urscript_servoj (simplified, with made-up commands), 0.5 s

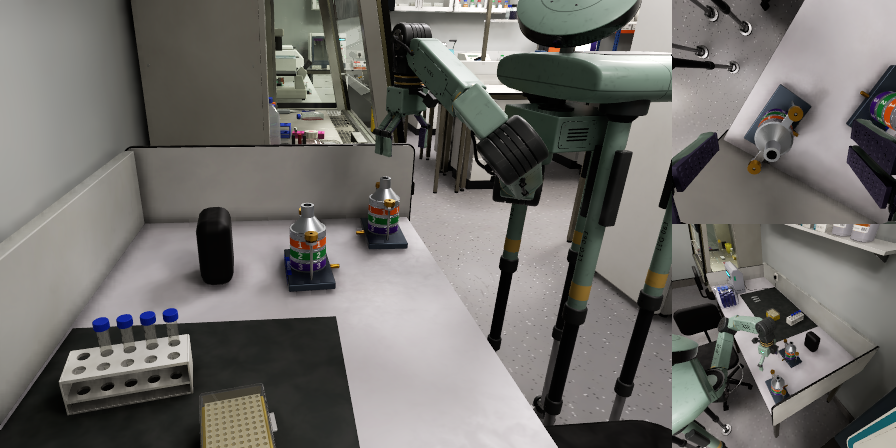R joints -54 110 45 117 48 115 165, 512 -57 1050, 0 0 -100, 92 40 0, 120. Torso joints 554. Base. Camera 957 966 1312, -25 -89 -38, -97 26 1
servoj([-0.9414, 1.9250, 0.7918, 2.0447, 0.8313, 2.0116, 2.8765])
rq_move(1)
set_torso([0.554])
set_base([0.000, 0.000, 0.0000])

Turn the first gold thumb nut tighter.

halt
